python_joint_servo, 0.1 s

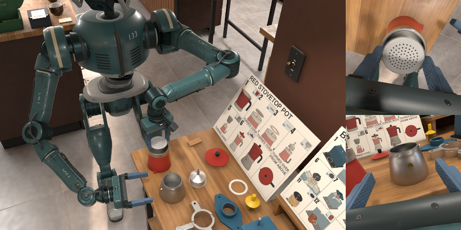R joints 42 27 -65 58 -21 56 -116, 524 -28 57, 15 99 -1, 99 -15 -1, 102. L joints 88 27 -97 110 -95 84 -87, 390 62 128, 0 1 -100, 18 -98 -1, 67. Torso joints 412. Base. Camera 1219 -190 1035, -70 26 -67, 35 94 0
right.servo_j([0.730, 0.468, -1.134, 1.016, -0.372, 0.969, -2.025])
right.gripper.move(0.102)
left.servo_j([1.527, 0.477, -1.689, 1.920, -1.658, 1.460, -1.514])
left.gripper.move(0.067)
torso.move(0.412)
base.move(0.000, 0.000, 0.000)

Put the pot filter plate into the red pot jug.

left.servo_j([1.510, 0.476, -1.702, 1.916, -1.680, 1.443, -1.515])
left.gripper.move(0.058)
